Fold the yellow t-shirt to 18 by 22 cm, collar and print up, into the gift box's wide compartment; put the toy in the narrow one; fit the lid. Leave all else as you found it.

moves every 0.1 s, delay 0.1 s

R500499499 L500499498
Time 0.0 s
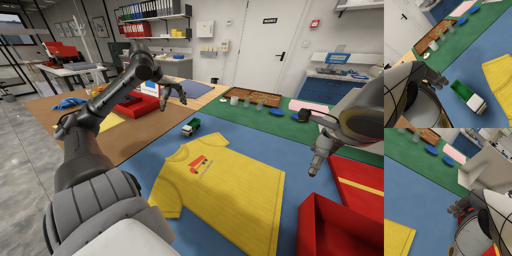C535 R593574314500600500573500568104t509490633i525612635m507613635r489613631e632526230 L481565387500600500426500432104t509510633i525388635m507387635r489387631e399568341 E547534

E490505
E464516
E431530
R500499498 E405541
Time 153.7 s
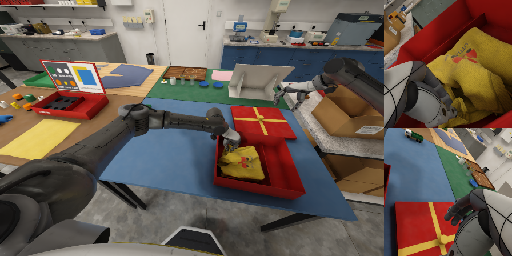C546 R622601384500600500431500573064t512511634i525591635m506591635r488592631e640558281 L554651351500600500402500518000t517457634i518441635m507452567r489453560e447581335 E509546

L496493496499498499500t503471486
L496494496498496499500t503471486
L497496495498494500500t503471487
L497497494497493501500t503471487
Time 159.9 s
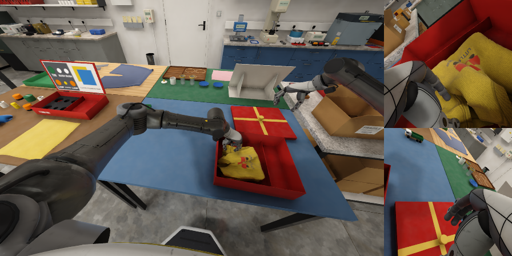C546 R622601384500600500431500573064t512511634i525591635m506591635r488592631e640558280 L555648349500600500401500513020t514475634i516424635m507453580r489456571e446579335 E509546

L498486497500502500500
L498483496500502500500
L498481496
L498479496500502500500
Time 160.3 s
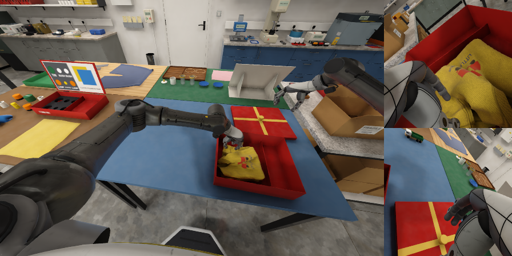C546 R622601384500600500431500573064t512511634i525591635m506591635r488592631e640558280 L554641348500600500401500516020t514475634i516424635m507453580r489456571e445575337 E509546

L498479496
L499486497
hold
L499499499
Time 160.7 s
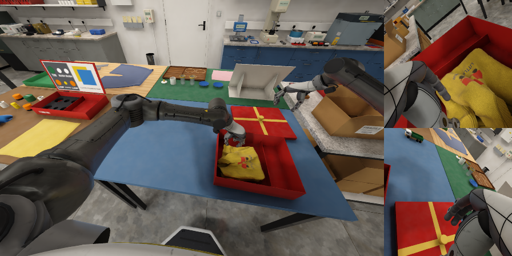C546 R622601384500600500431500573064t512511634i525591635m506591635r488592631e640558281 L554635347500600500402500518020t514475634i516424635m507453580r489456571e444572338 E509546

hold
hold
L498499495t500501500i500499500
L497500491
L497502487
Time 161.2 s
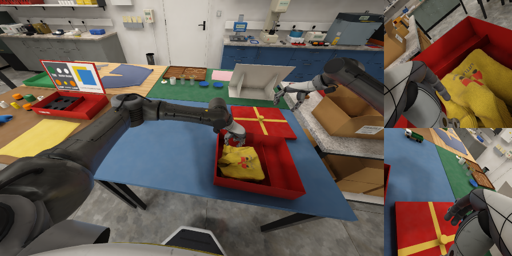C546 R622601384500600500431500573064t512511634i525591635m506591635r488592631e640558280 L554634346500600500402500518021t514475634i516423635m507453580r489456571e444572337 E509546

L497503485500501500500
L496505485
L496506486
L497507487
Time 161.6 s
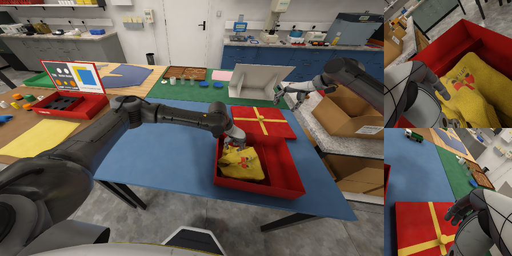C546 R622601384500600500431500573064t512511634i525591635m506591635r488592631e640558281 L553636341500600500402500519022t514476634i516423635m507453580r489456571e442574337 E509546

L498509489
L498511490e501506498
L497513492
L498514495500500499500
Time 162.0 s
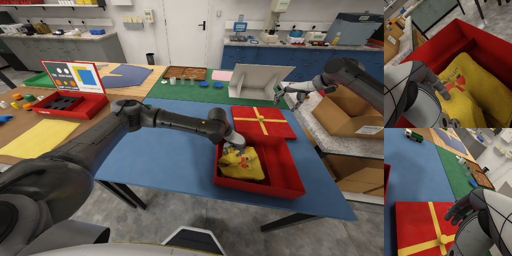C546 R622601384500600500431500573064t512511634i525591635m506591635r488592631e640558281 L552641336499600500402499519022t514476634i516423635m507453580r489456571e442577336 E509546

L498514498
L499510499
L499507499
L499504499
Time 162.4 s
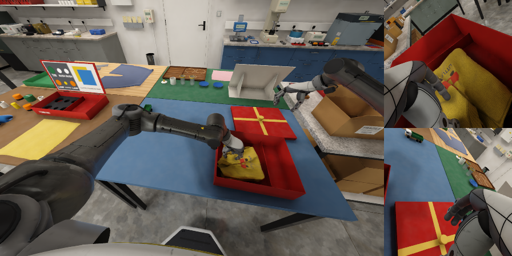C546 R622601384500600500431500573064t512511634i525591635m506591635r488592631e640558281 L552647335500600500402500519022t514476634i516423635m507453580r489456571e441581335 E509546

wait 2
Lt500498500i500501500
Lt501495500i500504500
hold
Lt501496500i500504500
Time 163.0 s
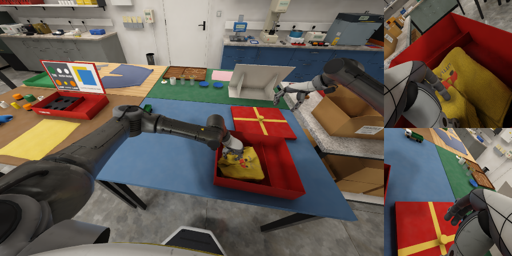C546 R622601384500600500431500573064t512511634i525591635m506591635r488592631e640558281 L552648335501600500402501519018t515473634i516424635m507453580r489456571e441582335 E509546

Lt501496500i500505500
Li500505500
Lt500496500i500505500
Lt501496500i501506500
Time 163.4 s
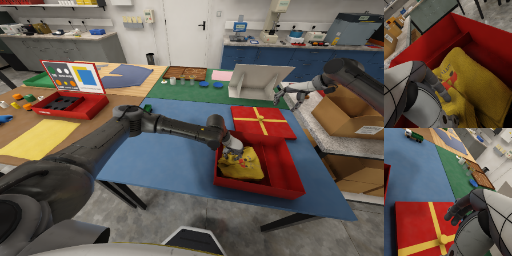C546 R622601384500600500431500573064t512511634i525591635m506591635r488592631e640558281 L552648335500600500402500519012t515469634i516427636m507453580r489456571e441582335 E509546

Lt501496500i501507500
Lt501496500i501507499
Lt501496500i501508499
Lt501495500i501508499
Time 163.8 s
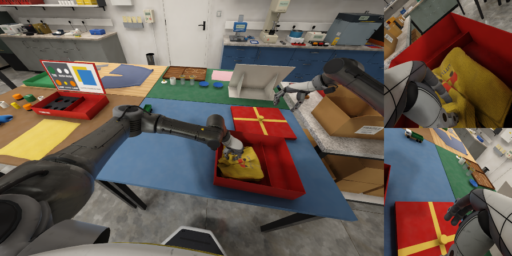C546 R622601384500600500431500573064t512511634i525591635m506591635r488592631e640558281 L552648335500600500402500519007t516466634i517432636m507453580r489456571e441582335 E509546

Lt501495500
Lt501494500i500507500
Lt501494500i500507500
Lt501493499i501509499
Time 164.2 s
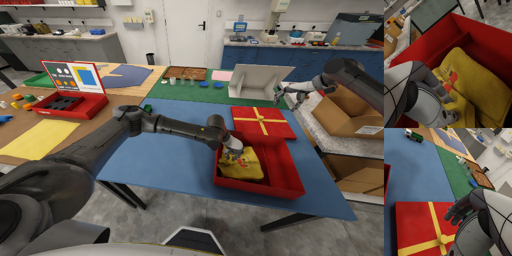C546 R622601384500600500431500573064t512511634i525591635m506591635r488592631e640558281 L552648335500600500402500519002t516463635i517436637m507453580r489456571e441582335 E509546

Lt502492499i502511497
Lt501495499i501507498
Lt502484495i503517494m500500498r500500499
Lt503473489i505528488m500500496r500500497
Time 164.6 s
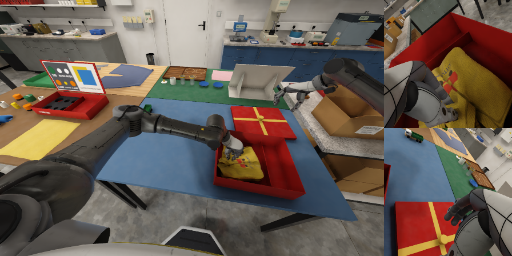C546 R622601384500600500431500573064t512511634i525591635m506591635r488592631e640558281 L552648335500600500402500519000t516461636i517440637m507453580r489456571e441582335 E509546

Lt504466484i507535483
Lt504468485m500500497r500500497
Lt504468485m500500497r500500497
Lt504468485m500500497r500500497
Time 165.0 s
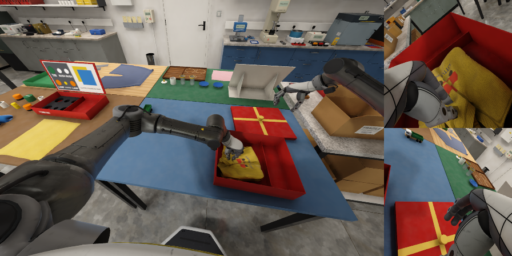C546 R622601384500600500431500573064t512511634i525591635m506591635r488592631e640558281 L552648335500600500402500519000t517458635i517441636m507453576r489456568e441582335 E509546

Lt504468485m500500497r500500497
Lt504468485m500500497r500499497
Lt504468485m500500497r500499497
Lt504468485m500500497r500499497
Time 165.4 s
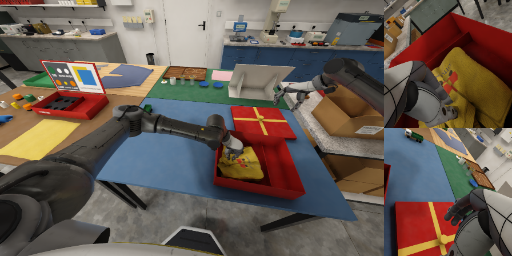C546 R622601384500600500431500573064t512511634i525591635m506591635r488592631e640558281 L552648335500600500402500519000t517458635i517441636m507453572r489456564e441582335 E509546

Lt504468485m500499497r500499498
Lt504468485
Lt504468485m500499498r500498499
Lt504468485m500499499
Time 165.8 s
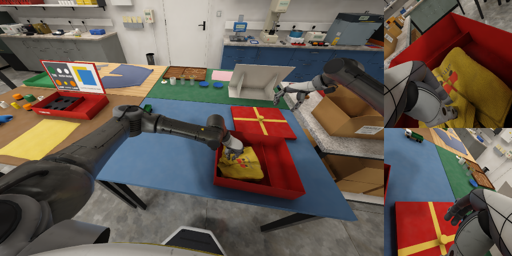C546 R622601384500600500431500573064t512511634i525591635m506591635r488592631e640558281 L552648335500600500402500519000t517458635i517441636m507452568r489454561e441582335 E509546

Lt504468485
Lt504468485
Lt504468485
Lt504468485
Lt504468485
L499499499t504468485
L499496500t504468485
L499494501t504468485
L499492502t504468485
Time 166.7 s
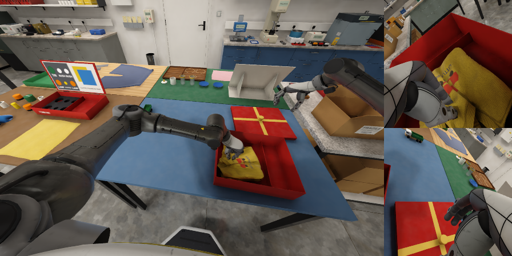C546 R622601384500600500431500573064t512511634i525591635m506591635r488592631e640558281 L552647336500600500402500519000t517458635i517441636m507451568r489453560e441581335 E509546

L499491504t504468485
L499493506t504468485
L499495508t504468485
L500496510t504468485
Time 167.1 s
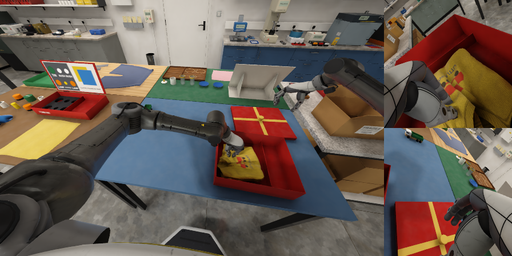C546 R622601384500600500431500573064t512511634i525591635m506591635r488592631e640558281 L552644338500600500402500518000t517458635i517441636m507451568r489453560e441579336 E509546

L501497511t504468485
L501498510t504468485
L500498507t504468485
Lt504468485
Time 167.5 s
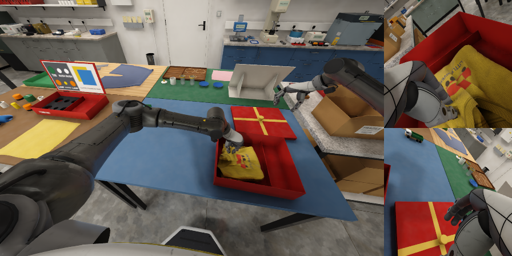C546 R622601384500600500431500573064t512511634i525591635m506591635r488592631e640558280 L553643343500600500402500519000t517458635i517441636m507451568r489453560e443577336 E509546

L499499500t504468485
Lt504468485
Lt504468485
Lt504468485
Lt504468485
L499499499t504468485
L500499501500500501500t504468485
L500499503t504468485
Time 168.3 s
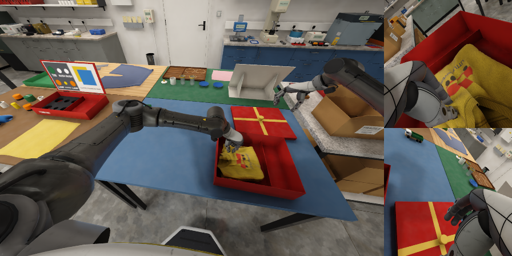C546 R622601384500600500431500573064t512511634i525591635m506591635r488592631e640558280 L553643344500600500402500519000t517458635i517441636m507451568r489453560e443577336 E509546

L501499506499500500500t504468485
L501500507498500500500t504468485
L501500508498500500500t504468485
L501500508498500501500t504468485
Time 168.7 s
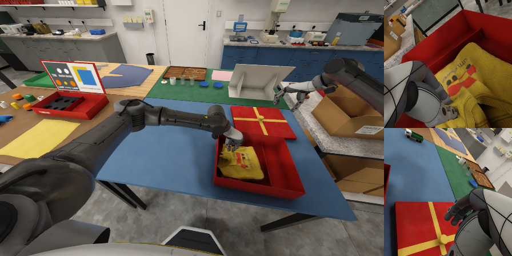C546 R622601384500600500431500573064t512511634i525591635m506591635r488592631e640558281 L554643346499600498402500519000t517458635i517441636m507451568r489453560e445576336 E509546

L501501509498500501500t504468485
L502501509498500500500t504468485
L502501508498500500500t504468485
L501503508497500501500t504468485
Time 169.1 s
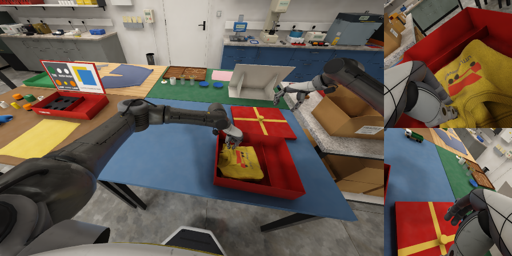C546 R622601384500600500431500573064t512511634i525591635m506591635r488592631e640558280 L555644350499600495402500519000t517458635i517441636m507451568r489453560e448576336 E509546

L501504507497500501500t504468485
L501503506497500500500t504468485
L500502505498500500500t504468485
L500502503t504468485
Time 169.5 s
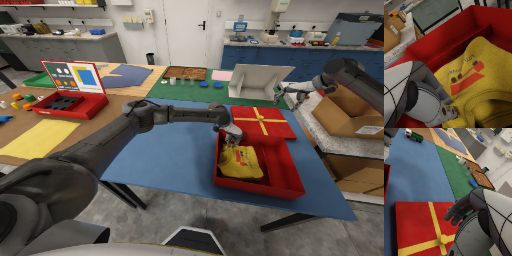C546 R622601384500600500431500573064t512511634i525591635m506591635r488592631e640558280 L556646354498599490402500519000t517458635i517441636m507451568r489453560e452578336 E509546

Lt504468485
L499499500500500500500t504468485
Lt504468485
L499499499t504468485
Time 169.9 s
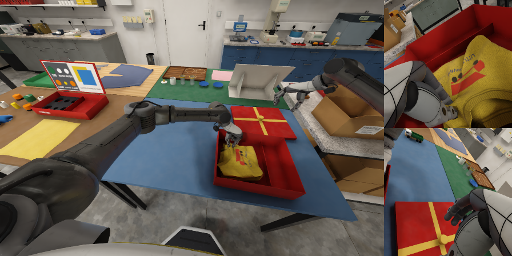C546 R622601384500600500431500573064t512511634i525591635m506591635r488592631e640558280 L556647355497599488402500519000t517458635i517441636m507451568r489453560e453578335 E509546

Lt504468485
Lt504468485
Lt504468485
Lt504468485
L499501498501500500500t504468485e503498500
L500502497502499500500t504468485
L501503497503499499500t504468485
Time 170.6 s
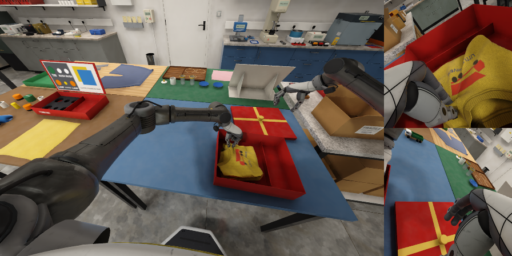C546 R622601384500600500431500573064t512511634i525591635m506591635r488592631e640558280 L556647354497599489402500519000t517458635i517441636m507451568r489453560e454578335 E509546

L501504497503500499500t504468485
L500504497503500499500t504468485
L500503497503500499500t504468485
L500501498t504468485
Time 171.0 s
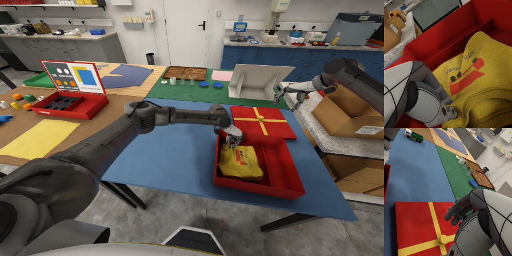C546 R622601384500600500431500573064t512511634i525591635m506591635r488592631e640558280 L557649354498600493402500518000t517459635i517441636m507451568r489453560e453578335 E509546

L500500498501500500500t504468485
Lt504468485
Lt504468485
Lt504468485
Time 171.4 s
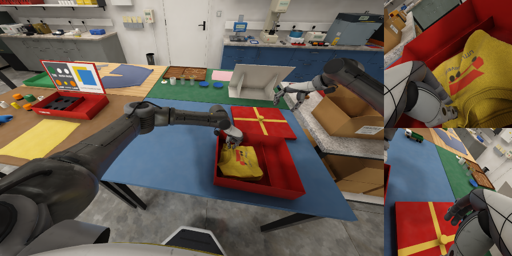C546 R622601384500600500431500573064t512511634i525591635m506591635r488592631e640558281 L557649354499600495402500518000t517459635i517441636m507451568r489453560e453578335 E509546

Lt504469486i506532485
Lt502480491i504521491m500500502r500501502
Lt499503498i500493500m500502508r500503507
Lt497519499i499479499m500501508r500501507
Lt497522500i499477499r500502508
Lt497521499i499478498m500500502r500501505
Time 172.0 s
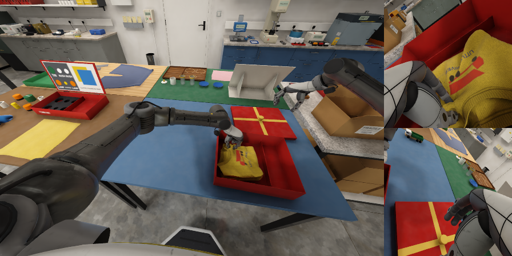C546 R622601384500600500431500573064t512511634i525591635m506591635r488592631e640558281 L557649354499600495402500518011t515469634i517431636m507453575r489455567e453578335 E509546

Lt498514499i499485498m500500502
Lt499505500m500500504
Lt500498501m500500504
Lt501490500i500502501m500500502
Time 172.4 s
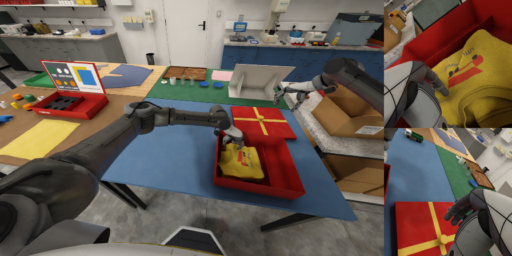C546 R622601384500600500431500573064t512511634i525591635m506591635r488592631e640558280 L557650354499600495402500518037t513485634i516413634m507453579r489456571e453578335 E509546

Lt502483498i501513501m500500498r500500498
Lt502476495i502522498m500500496r500500497
Lt502477494i503524496r500500497
Lt500487497i501514497m500500497r500500497
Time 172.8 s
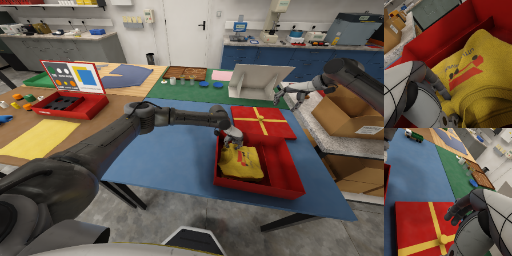C546 R622601384500600500431500573064t512511634i525591635m506591635r488592631e640558280 L557650354499600495402500518002t517461630i518432633m507453576r489456568e453578335 E509546

Lt499497501i500503500m500500497r500500497
Lt498502502i499498501m500500497r500500497
Lt498503502i499497502m500500497r500499497
Lt499503502i499497502m500500497r500499497
